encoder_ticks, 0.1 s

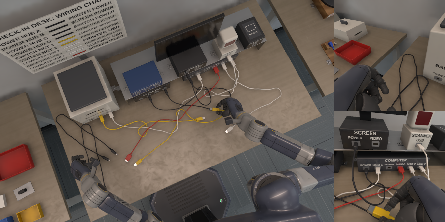R joints 97 76 -119 124 27 -40 93, 414 -277 852, 23 42 -88, 88 -48 0, 3, tips 17 33 124, 16 57 126, 7 45 63, -10 44 56, -22 42 51. L joints 4 6 22 120 2 -81 37, 457 331 874, 38 -29 -88, -61 -79 0, 13, tips 17 -27 107, 17 -67 108, 7 -43 74, -10 -40 66, -22 -39 59. Torso joints 538. Base. Camera 302 36 1996, 17 -8 -98, -42 -91 0
3147,2910,698,3456,2354,1591,3102,3,17,33,124,16,57,126,7,45,63,-10,44,56,-22,42,51,2090,2113,2295,3418,2071,1131,2464,13,17,-27,107,17,-67,108,7,-43,74,-10,-40,66,-22,-39,59,538,0,0,2048

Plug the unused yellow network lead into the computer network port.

3135,2812,748,3434,2270,1423,3210,0,21,67,108,23,24,108,7,45,63,-10,44,56,-22,42,51,2090,2116,2295,3418,2070,1128,2464,13,17,-27,107,17,-68,108,7,-43,75,-10,-40,66,-22,-39,60,537,0,0,2048
